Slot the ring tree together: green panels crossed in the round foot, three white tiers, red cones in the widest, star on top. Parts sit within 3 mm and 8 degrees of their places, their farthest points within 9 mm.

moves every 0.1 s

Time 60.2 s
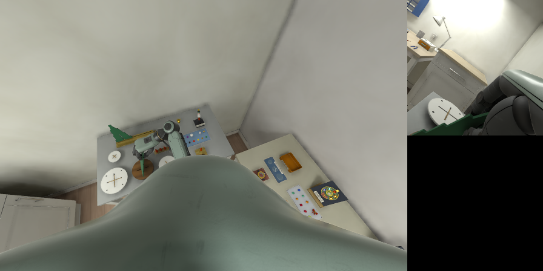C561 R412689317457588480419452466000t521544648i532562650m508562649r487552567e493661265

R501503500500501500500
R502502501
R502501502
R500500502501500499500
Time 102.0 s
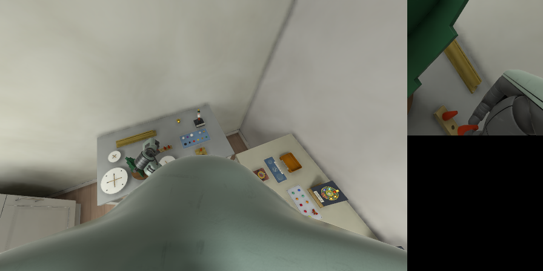C561 R426707333523595522447493585000t519543648i522569650m508554577r487551568e498664245

R503467462
R503466461499499501500
R502466461498498501500
R498468459498497500500
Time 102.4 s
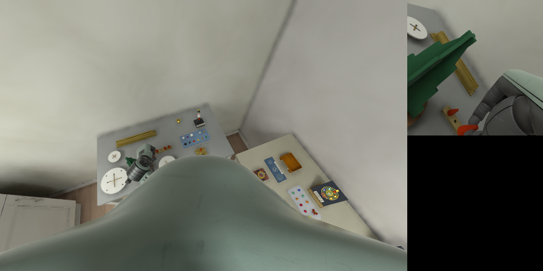C561 R426692316521596521445493583000t519543648i522569650m508554577r487551568e505664239

R493472458498496500500
R484480457497494501500
R475488458496492503500
R467499462495490503500
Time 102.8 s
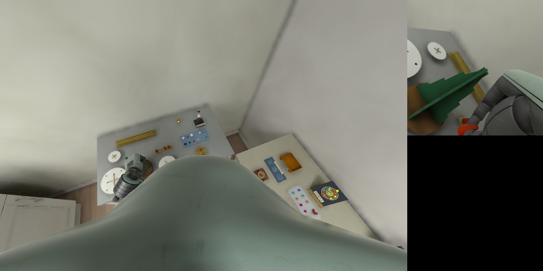C561 R418684297516597520437494577000t519543648i522569650m508554577r487551568e507664239

R462508468495489503500
R459516473495489504500
R457520478495489505500
R456522482495489505500
